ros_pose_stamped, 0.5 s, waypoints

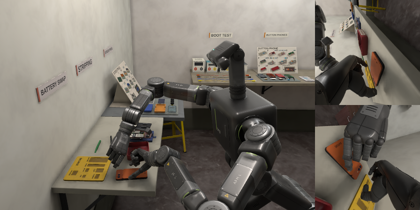R 581 -29 48, 49 -4 -87, 6 100 -1, 19, tips 17 23 106, 17 71 108, 6 44 74, -10 40 66, -22 39 60. L 507 13 35, 79 -7 -60, 8 100 -2, 52, tips 15 -1 124, 15 -92 126, 6 -44 74, -10 -40 66, -21 -39 59. Base. Camera 513 901 678, -13 -92 -37, -99 14 -1
right_pose: {position: {x: 0.5809, y: -0.0286, z: 0.0477}, orientation: {x: 0.029, y: 0.967, z: -0.015, w: 0.255}}
right_gripper: {position: 0.0190}
right_thumb: {thumb_x: 0.0167, thumb_y: 0.0235, thumb_z: 0.1061}
right_index: {index_x: 0.0167, index_y: 0.0710, index_z: 0.1077}
right_middle: {middle_x: 0.0063, middle_y: 0.0438, middle_z: 0.0743}
right_ring: {ring_x: -0.0100, ring_y: 0.0401, ring_z: 0.0662}
right_little: {little_x: -0.0217, little_y: 0.0389, little_z: 0.0600}
left_pose: {position: {x: 0.5069, y: 0.0128, z: 0.0355}, orientation: {x: 0.032, y: 0.895, z: -0.026, w: 0.445}}
left_gripper: {position: 0.0516}
left_thumb: {thumb_x: 0.0147, thumb_y: -0.0013, thumb_z: 0.1243}
left_index: {index_x: 0.0148, index_y: -0.0921, index_z: 0.1258}
left_middle: {middle_x: 0.0063, middle_y: -0.0437, middle_z: 0.0738}
left_ring: {ring_x: -0.0100, ring_y: -0.0401, ring_z: 0.0658}
left_little: {little_x: -0.0212, little_y: -0.0393, little_z: 0.0594}
base: {forward: 0.0000, left: 0.0000, turn_left: 0.000}

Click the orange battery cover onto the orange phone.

right_pose: {position: {x: 0.5101, y: -0.0029, z: 0.0216}, orientation: {x: 0.029, y: 0.967, z: -0.015, w: 0.254}}
right_thumb: {thumb_x: 0.0164, thumb_y: 0.0230, thumb_z: 0.1068}
right_index: {index_x: 0.0164, index_y: 0.0716, index_z: 0.1082}
right_middle: {middle_x: 0.0055, middle_y: 0.0439, middle_z: 0.0745}
right_ring: {ring_x: -0.0093, ring_y: 0.0401, ring_z: 0.0658}
right_little: {little_x: -0.0210, little_y: 0.0388, little_z: 0.0596}
left_pose: {position: {x: 0.4137, y: 0.0793, z: 0.0530}, orientation: {x: 0.025, y: 0.931, z: -0.022, w: 0.363}}
left_gripper: {position: 0.0523}
left_thumb: {thumb_x: 0.0147, thumb_y: -0.0013, thumb_z: 0.1242}
left_middle: {middle_x: 0.0063, middle_y: -0.0435, middle_z: 0.0737}
left_little: {little_x: -0.0209, little_y: -0.0394, little_z: 0.0595}
base: {forward: -0.0006, left: 0.0000, turn_left: 0.000}
